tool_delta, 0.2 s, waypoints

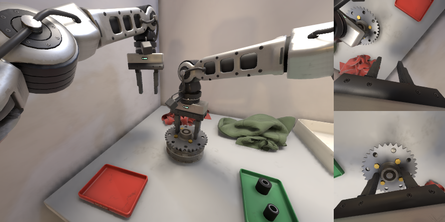R 70 254 364, 0 100 0, -86 0 51, 59. L -67 119 433, 0 100 0, -100 0 5, 43. Base. Camera 335, 0 42 91, 100 0 0

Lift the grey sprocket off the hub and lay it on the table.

R500500500500500500460 L500500500 B500500500
